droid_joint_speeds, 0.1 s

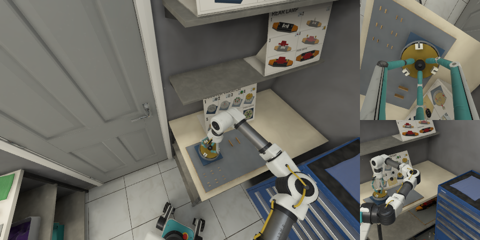R joints 110 24 -92 81 -81 94 -164, 593 -9 98, 1 1 -100, 75 66 1, 36, tips 0 -25 199, 21 13 199, -21 12 200. Torso joints 228. Base. Camera 185 23 919, 53 23 -82, 39 -92 0

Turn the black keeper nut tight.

[0.00, 0.00, 0.00, 0.00, 0.00, 0.00, 0.00, 0.81, 0.000, 0.016, -0.007, -0.014, -0.011, 0.000, 0.020, -0.010, 0.001, 0.000, 0.000, 0.000, 0.00]
